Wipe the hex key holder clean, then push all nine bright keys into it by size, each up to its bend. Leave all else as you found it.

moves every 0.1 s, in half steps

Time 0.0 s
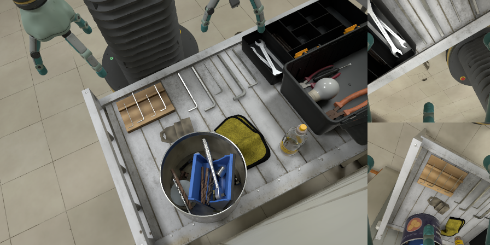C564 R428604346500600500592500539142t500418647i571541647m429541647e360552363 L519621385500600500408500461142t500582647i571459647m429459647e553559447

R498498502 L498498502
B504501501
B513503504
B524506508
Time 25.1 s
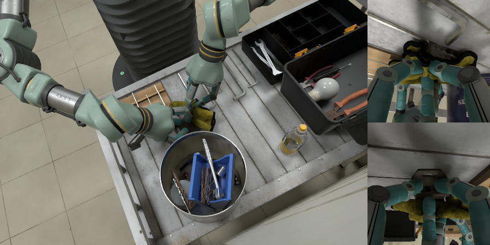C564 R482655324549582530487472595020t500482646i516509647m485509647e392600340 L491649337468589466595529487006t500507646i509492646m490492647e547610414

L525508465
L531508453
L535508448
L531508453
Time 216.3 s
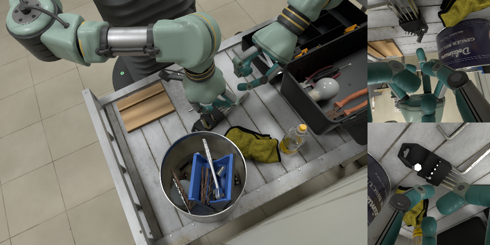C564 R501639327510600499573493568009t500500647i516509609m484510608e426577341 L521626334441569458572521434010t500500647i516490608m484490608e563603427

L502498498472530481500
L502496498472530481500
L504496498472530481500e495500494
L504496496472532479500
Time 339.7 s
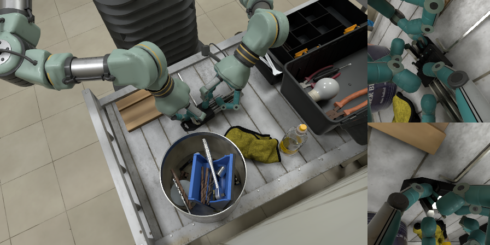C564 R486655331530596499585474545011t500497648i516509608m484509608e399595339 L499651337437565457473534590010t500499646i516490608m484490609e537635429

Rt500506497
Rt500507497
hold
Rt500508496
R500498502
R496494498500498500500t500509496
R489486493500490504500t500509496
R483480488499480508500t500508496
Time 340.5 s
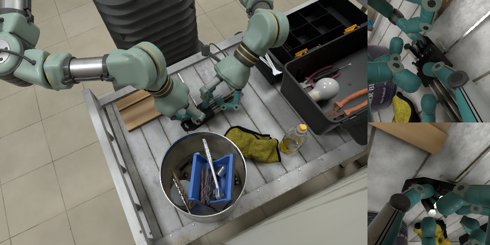C564 R485654330529596500585475547010t500501647i516509608m484509608e399594338 L499651337437565457473534590010t500499646i516490608m484490609e537635429

R480474484495470515500t500506496
R480472482494464517500
R482470482494460519500t500498501
R482470482496458519500t500494503
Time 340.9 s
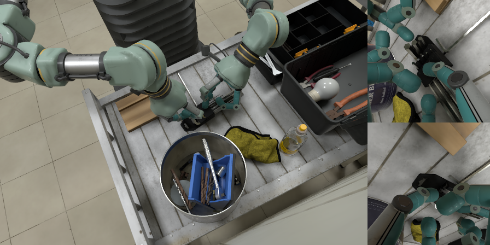C564 R482650327520598502575483564013t500506643i516509608m484509608e401587337 L499651337437564457473534590010t500499646i516490608m484490609e537635429

R482470482494458519500t500494503
R482470484494458519500t500496502
R482470484494460519500
R482470484494462519500 Lt500524509
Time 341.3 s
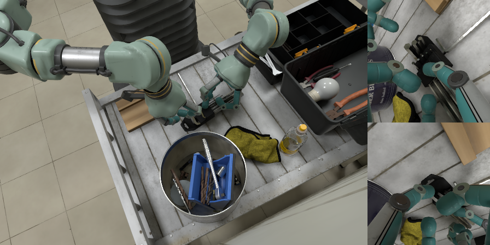C564 R478645324508600502558494581009t500500646i516509608m484509608e405578336 L499651337437564457473534590010t500499646i516490608m484490609e537635429

R487476487496468517500
R489482491497476512500
R494490497499486506500 Lt500524510
hold
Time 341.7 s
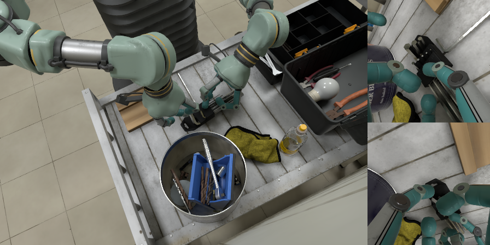C564 R476642322500600500544500590009t500500646i516509608m484509608e408573336 L499651337437564457473534590010t500499646i516490608m484490609e537635429

hold
Lt500525509
R500498500
hold
Rt500488505i503502511m497502511
Rt500464509i518510531m483510531
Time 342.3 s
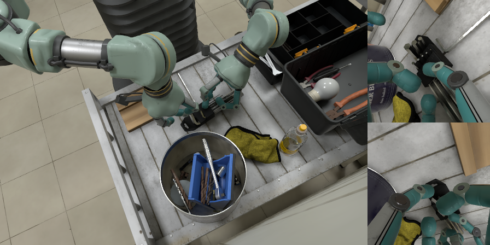C564 R476642322500600500544500590011t500498648i517510611m483510611e408573336 L499651337437564457473534590010t500499646i516490608m484490609e537635429

Rt500442506i540523538m460523538
Rt500438497i548528525m452528525
Ri534520508m466520508
Rt500474492i519511498m481511498
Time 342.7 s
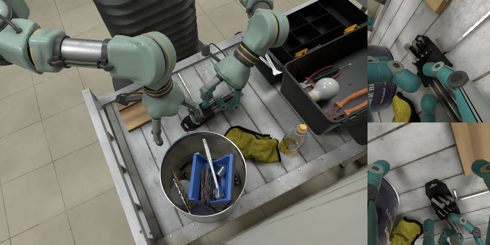C564 R476642322500600500544500590128t500430651i563536648m437536648e408573336 L499651337437564457473534590010t500499646i516490608m484490609e537635429

hold
Rm496502499
Rt500497499i502501500m498501500
Rt500505500i496498500m504497500 L497518506
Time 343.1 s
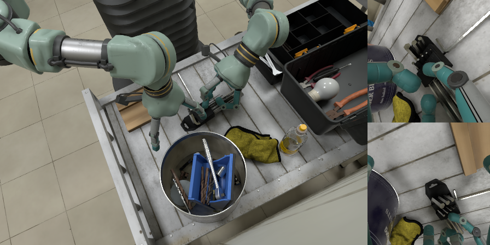C564 R476642322500600500544500590142t500418646i571541646m429541646e408573336 L499651337437564457473534590010t500499646i516490608m484490609e537635429

R495500507500494500500t500515500i489494500m511494500 L496508504
R489500515500488500500t500513500i489494500m511494500 L496496500
R479500528500476500500t500509500i490494500m510494500 L498490500
R472498541500466500500t500505500i490494500m510494500 L502488498t500521508
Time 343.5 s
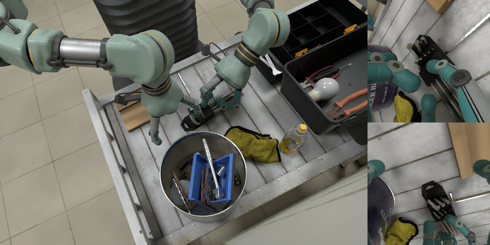C564 R475642324500600500538500593120t500432647i559534647m441534647e406573336 L499650336437565458473533591015t500508650i516490608m484490609e538634428

R465498548500460500500t500504500i490494500m510494500 L513482485t500518506
R463500552500458500500t500505500i490494500m510494500 L527476469
R463500550500458500500t500506500i490494500m510494500 L543468447t500509503
R465500550500456500500t500508500i490494500m510494500 L556464434t500501501
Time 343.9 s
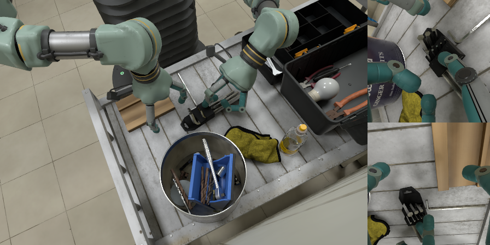C564 R468642333500600500513500599097t500439647i547527647m453527647e399572335 L503646331437566459473532591026t500524656i516490608m484490609e539629423

R465498550500456500500t500509500i490494498m510494498 L561462427498498500500t500485496
R463500552500456500500t500509499i490494493m510494493 L559466432t500482494
R467500552500458500500t500509500i490494490m510494490 L547472445t500482493
R475502549500458502500t500508500i489494489m511494489 L532480463t500489495
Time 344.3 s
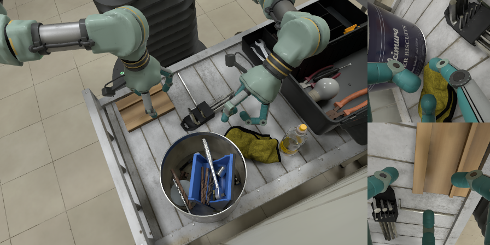C564 R462643341501600500486500599069t500450646i533519640m467519640e393570335 L513641319437565458473532591014t500507650i516490608m484490609e540617412

R496504541502458502500t500512494i490494492m510495492 L518488480t500493496
R519508530502456502500t500512490i491495496m509495496 Lt500497498
R542510522500456500500t500512488i492495498m508495498
R556512516500456500500t500511491i495497499m505497499
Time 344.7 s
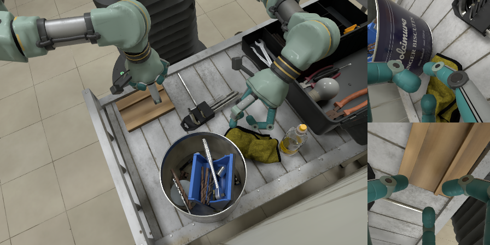C564 R464644347500600500461500592041t500465637i522513633m478513633e397570335 L516640316437565458473532591010t500500647i516490608m484490609e540613410

R562512514500458500500t500509495i495497500m505497500
R562514514500458500500t500507498i496498500
R562514514500458500500t500505500
R562514514500456498500t500504500
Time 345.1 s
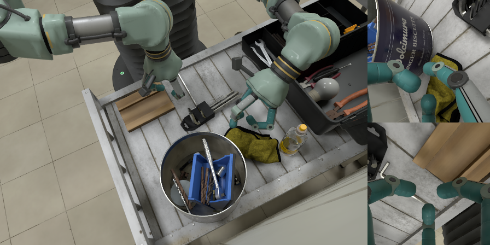C564 R475647349499600500438499579027t500475632i517510633m483510633e408571336 L516640316437565458473532591010t500500647i516490608m484490609e540613410

R562512514500458498500t500503500
R558512512500460498500t500504499i496498498m504498498
R547510511500468500500t500503500i500500501m501500500
R533506509500476500500t500503499i497498498m504498498
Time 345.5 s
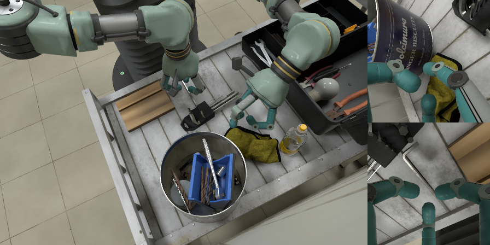C564 R485649351500600501421499561021t500479632i515509632m485509632e419571338 L516640316437565458473532591010t500500647i516490608m484490609e540613410

R519502506t500502501i502501501m499501501
R506500501498494498500
R500498502
hold
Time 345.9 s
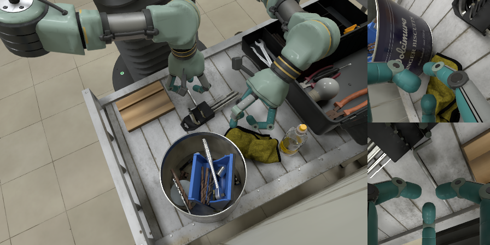C564 R488650352500600500417500556021t500481633i516509632m484509633e421572339 L516640316437565458473532591010t500500647i516490608m484490609e540613410

R498496502500500500500m499500500
hold
hold
R500512500
R498528498
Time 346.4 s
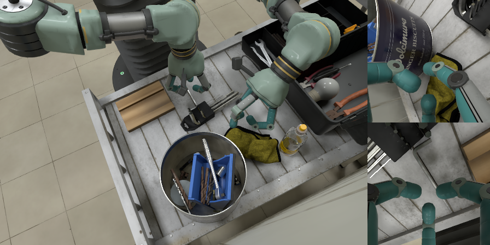C564 R488650352500600500417500556022t500481633i516509633m484509633e421572339 L516640316437565458473532591010t500500647i516490608m484490609e540613410

R498546496
R498550496
R498540498
R498526500
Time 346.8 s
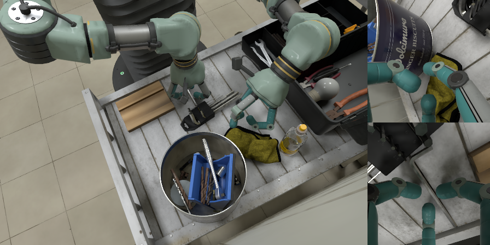C564 R488659351500600500417500556022t500481633i516509633m483509633e422577339 L516640316437565458473532591010t500500647i516490608m484490609e540613410

hold
hold
Rt500499500
Rt500505500i496498500m504498500
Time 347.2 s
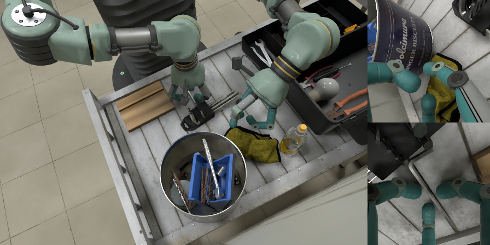C564 R488660351500600500417500556022t500481633i516509633m484509632e422578339 L516640316437565458473532591010t500500647i516490608m484490609e540613410

hold
Ri496498500m504498500
Rt500504500i496498500m504498500
Rt500504500i496498500m504498500
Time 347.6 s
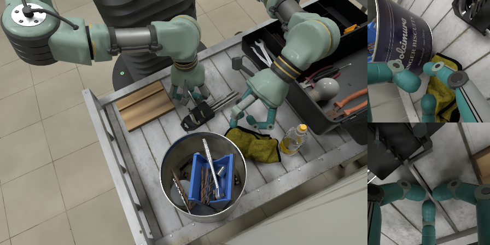C564 R488660351500600500417500556010t500488632i511507632m489507632e422578339 L516640316437565458473532591010t500500647i516490608m484490609e540613410

Rt500504500i496498500m504498500
Rt500504500i496498500m504498500
Rt500504500i501500500m504498500
Rt500505500i501500500m504497500
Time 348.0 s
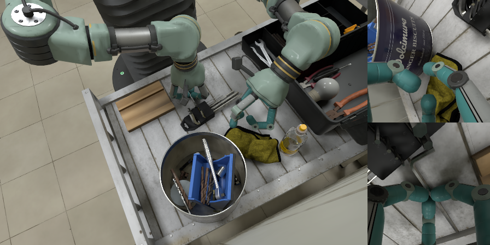C564 R488660351500600500417500556004t500492633i510506633m492504633e422578339 L516640316437565458473532591010t500500647i516490608m484490609e540613410

Rt500505500m505497500
Rt500503497i494496496m504498496
hold
R498498500t500504496i492495496m506496495
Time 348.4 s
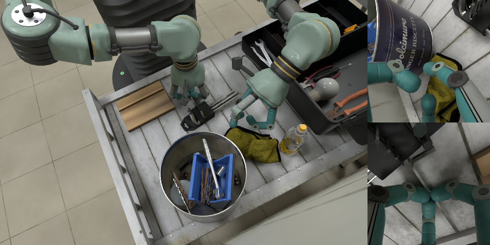C564 R488660351500600500417500556002t500492632i510506632m493504632e422578339 L516640316437565458473532591010t500500647i516490608m484490609e540613410

R498492500t500505497i492495496
R498482502t500506497i491495496m507496496
R497468506t500507496i491495494m508496494
R495458511t500507495i490494493m509495493
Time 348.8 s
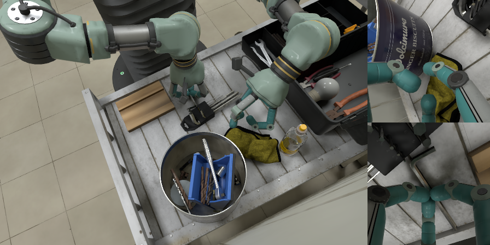C564 R487657351500600500417500556001t500493633i510506633m493503633e422577339 L516640316437565458473532591010t500500647i516490608m484490609e540613410

R493454513
R495462511t500508494i489493492m510495492
R497476506
Rt500509493i487493491m511495491
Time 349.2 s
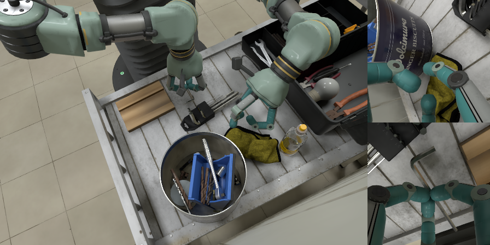C564 R487652352500600500417500556001t500493633i510506633m494503633e421573339 L516640316437565458473532591010t500500647i516490608m484490609e540613410

Ri487492490m512494490
hold
Rt500510492i485492489m513494489
R494496501500504500500i485491488m513494488
R486494499500510500500t500511491i484491487m514493487
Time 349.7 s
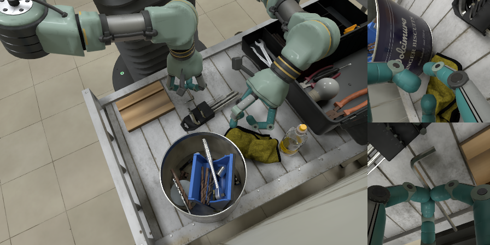C564 R487651352500600500418500557001t500493633i510506633m494502633e421572339 L516640316437565458473532591010t500500647i516490608m484490609e540613410

R470490497502520502500t500512491m515493487
R451486495502530502500i483490486m515493486
R437482492502538502500t500512491m516492486
R429482491502542502500t500513490i482489485m516492485
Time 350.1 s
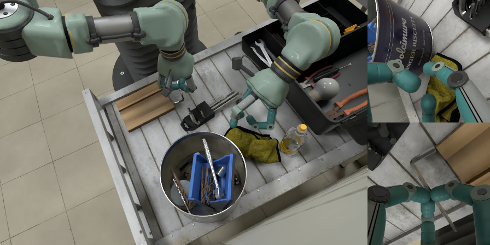C564 R480650351499600501428498569000t500493633i509506633m494502633e414572337 L516640316437565458473532591010t500500647i516490608m484490609e540613410

R427482491502544504500t500513489i481489484m517492484
R427482491502544504500
R427482491502544504500 L495496511
R427480491502544504500 L488494521
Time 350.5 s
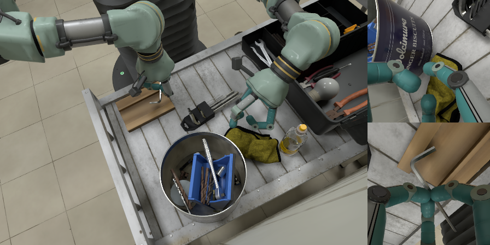C564 R467647349498600503449497586000t500494633i509506633m494502633e401571335 L516640316437565458473532591010t500500647i516490608m484490609e540613410

R431482489502546504500 L474490545
R438484484502546504500 L461486570e509554549
R457492472502544504500 L451484589e508562561
R477502456504544504500 L447486596502500500500e506560564
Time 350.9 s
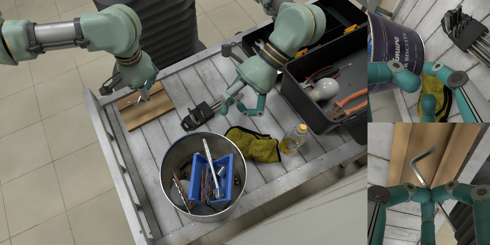C564 R456644346497600505475494597000t500494633i509506633m494502633e389571335 L510638327438565457472533590010t500500647i516490608m484490609e542622418

R498508442504544504500 L450498583
R511514431502546504500 L458518561502500500500
R519514428500544504500 L465538532
R519516428500544504500 L473554509
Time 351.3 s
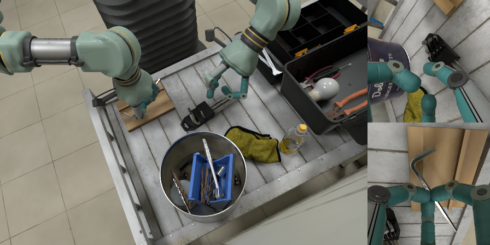C564 R457647335497600508502492600000t500494633i509506633m494502633e390573335 L502640338438566458472532591010t500500647i516490608m484490609e541630427

R519516428502544504500 L479558496
R519516428502544502500 L485554495
R519516432500542502500 L492540499
R518518440500540502500 L496532502
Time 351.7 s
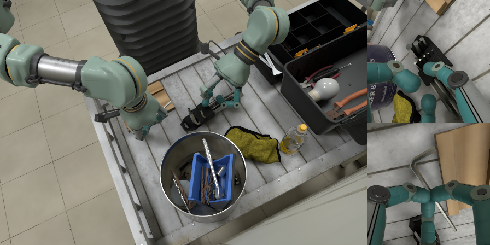C564 R460650322497599511529490595000t500494633i509506633m494502633e396576335 L499650337438566458472532591010t500500647i516490608m484490609e537635429

R522522458500532502500 L498520504
R524530481500520502500 L500518504
R526532499 L500518502t500503502
R521528508 Lt500505503
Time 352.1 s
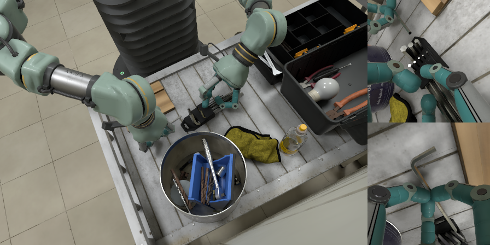C564 R464655317498599512543490590000t500494633i509506633m494502633e402580336 L498652338437565458473532591013t500495643i516490608m484490609e537636429

R515516507
R507508505498502498500 Lt500508505
Lt500509505
Lt500510506
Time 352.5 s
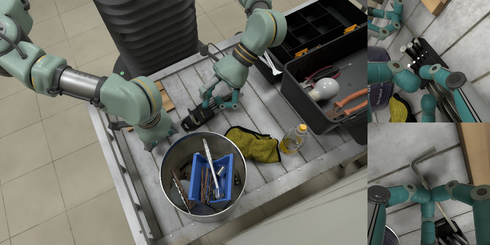C564 R466658318498599511543491590000t500494633i509506633m494502633e404582336 L498652338437565458473532591013t500494643i516490608m484490609e537636429

R500498500 Lt500511506
Lt500512507
R502500500500498502500 Lt500513507
R504504500500494504500 L502514502t500514508
R508506501498494504500 Lt500515508
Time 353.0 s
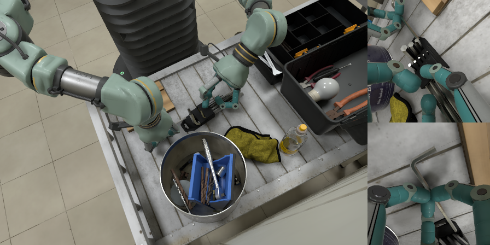C564 R466658318497599511542491590000t500494633i509506633m494502633e405582336 L498652338437565457473533590012t500496644i516490608m484490609e537636429

R513506505 Lt500516508
R513502509 Lt500516508
R511500509 Lt500517508
R507500507 Lt500518509
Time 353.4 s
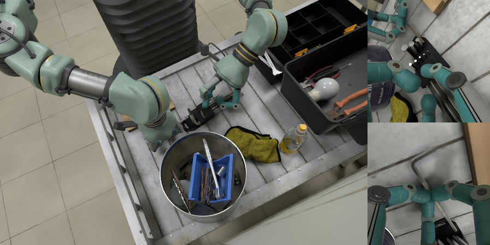C564 R468659318496599510541492591000t500494633i509506633m494502633e407583337 L498651338437565457472533590012t500496645i516490608m484490609e537636429

R504500504 Lt500519509
hold
Lt500520508
Lt500520509
Lt500521509
R502498504
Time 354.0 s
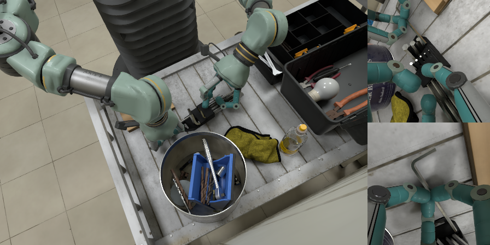C564 R469659319496599510541492591000t500494633i509506633m494502633e408583337 L499651337437565457472533590011t500498646i516490608m484490609e537636429

R507498507 Lt500521509
R509498509 Lt500522509
R509498509
Lt500523509
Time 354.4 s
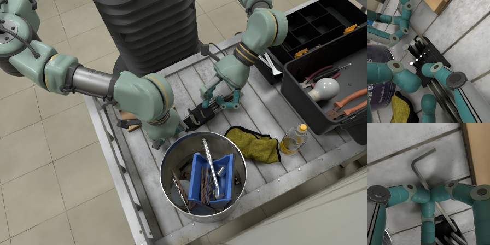C564 R470659320496599510541492591000t500494633i509506633m494502633e408583337 L499651337437565457472533590011t500498646i516490608m484490609e537636429

R505498506
R504498504 Lt500523509
R504498504 Lt500524509
R504498504
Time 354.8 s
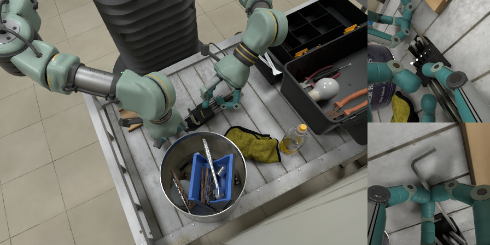C564 R471659321496599510541492591000t500494633i509506633m494502633e409583337 L499651337437565457472533590011t500498646i516490608m484490609e537635429

hold
Lt500524509
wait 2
R505498506 Lt500524509
R511498509 Lt500525510
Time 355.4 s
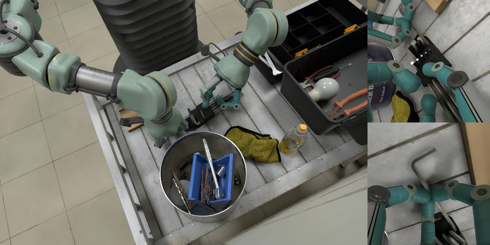C564 R472659321496599510541492591000t500494633i509506633m494502633e409583337 L499651337438565456472534590010t500499646i516490608m484490609e537635429

R522498516
R526498517
R526498517
R520498514i482489484 Lt500525509
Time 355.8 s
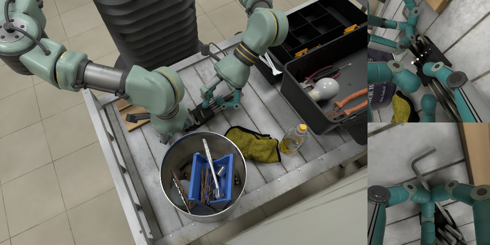C564 R476660324496599510541492591000t500494633i509506633m494502633e413583338 L499651337438565456472534590010t500499647i516490608m484490609e537635429

R513498511t500507493i487492489m511495489
Rt500497498i498498496m500502496
Rt500490500i505503500m492506500
Rt500489501i507504501m490508501
